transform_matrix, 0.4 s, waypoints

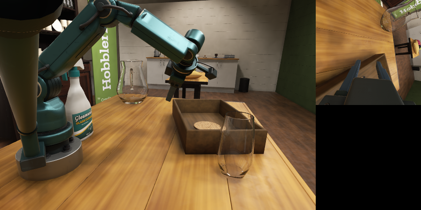R 376 5 152, 25 70 -66, 65 38 66, 42. Camera 9 -514 282, 50 82 -27, 86 -51 1
matrix: -0.716 0.650 0.254 0.376 0.598 0.384 0.703 0.005 0.359 0.656 -0.664 0.152; gripper: 0.042

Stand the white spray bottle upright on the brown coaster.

matrix: -0.674 0.731 -0.108 0.298 0.392 0.478 0.786 0.049 0.627 0.487 -0.608 0.174
